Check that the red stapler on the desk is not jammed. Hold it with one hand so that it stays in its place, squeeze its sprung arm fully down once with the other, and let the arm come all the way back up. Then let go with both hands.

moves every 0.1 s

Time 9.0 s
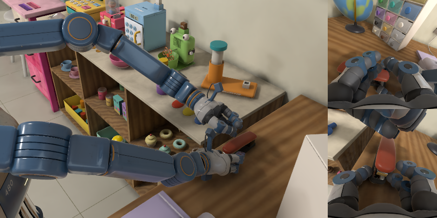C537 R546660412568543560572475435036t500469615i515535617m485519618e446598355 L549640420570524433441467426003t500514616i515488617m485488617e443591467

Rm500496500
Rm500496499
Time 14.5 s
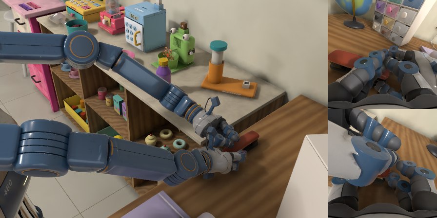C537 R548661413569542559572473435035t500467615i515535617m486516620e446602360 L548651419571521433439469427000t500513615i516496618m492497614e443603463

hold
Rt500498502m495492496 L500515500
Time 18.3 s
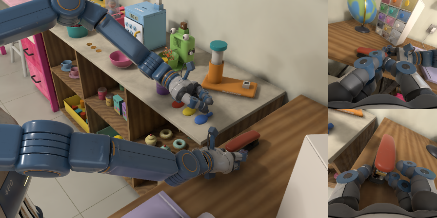C537 R549660413569541559572473435034t500468619i515535617m487515619e446602360 L531635441571521433440468427000t500509614i516496618m484495618e430580490

hold
R498502499 Lt500496498i499503498m501504497
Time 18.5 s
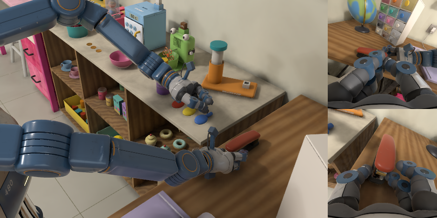C537 R549660413569541559572473436034t500468619i515535617m487515619e446602360 L531635441571521433440468427000t500509614i516496618m484496618e430580490

R496502497 Lt500499500i499500500m501501499
R495502496
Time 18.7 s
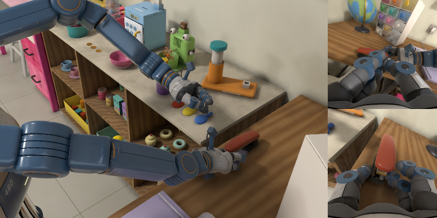C537 R548660413569541559571473435034t500468619i515535617m488515619e446601358 L531635441571522433440468427000t500508614i516496617m484496617e430580490

R494502495
R494502496
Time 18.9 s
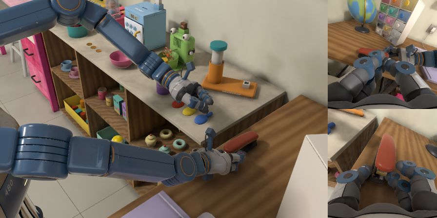C537 R547660412569541559571473435034t500468619i515535617m488515619e446600356 L531635441571521433440468427000t500508614i516496618m484495618e430580490

R495501497
hold
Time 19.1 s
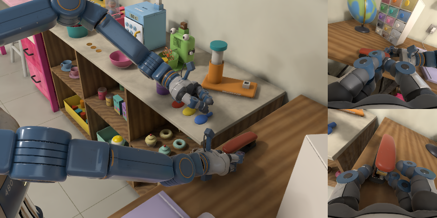C537 R546660411569541559571473435034t500468619i515535617m488515619e446599354 L531635441571522433440468427000t500508614i516496618m484495618e430580490

hold
hold
R499501499m500498499 L499499500t500502501i499498501m501498501
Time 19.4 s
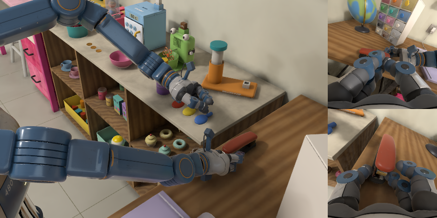C537 R546660412569541559571473435034t500468619i515535617m488515619e446599353 L531635441571522433440468427000t500508614i516496618m484495618e430580490

R499500499t500499500m500499500 L499498501t500513503i499487503m501487503
Ri500501500m500501499 L498497501t500523503i499478501m501479501
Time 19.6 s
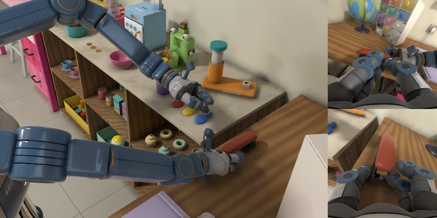C537 R546660411569541559572473436034t500468619i515535617m488515620e446599353 L531635441571522433440468427000t500513616i516492619m485491619e430579490

R499499499t500498500i500502500m500502499 L498496502t500527501i499473499m500474499
R499497499t500497500i500503500m500503499 L498494502i499477498m500477498
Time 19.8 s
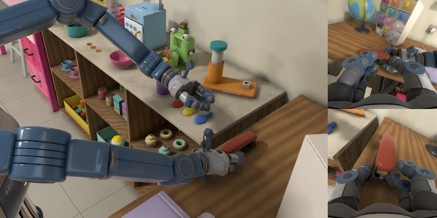C537 R546660411569542559572473436036t500467619i515536617m488516619e446599353 L531634442571522433440468427021t500525617i515482619m485482619e430579491

R499496499t500496499i500504500m499504499 L498494502t500512499i500483499
R497495497t500494498i500509500m498513499 L497494502t500505499
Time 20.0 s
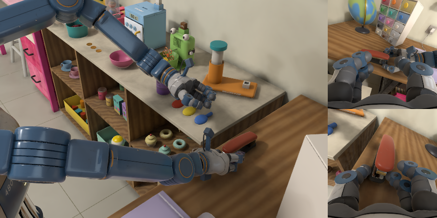C537 R545659411569542559572473436040t500465619i515538617m488518618e446598352 L530633442571522433440468427044t500536617i515469618m485469617e429577491

R493493494t500492497i500514500m498522499 L497495502i500495500
R488487488t500489497i500518500m498525499 L497495502
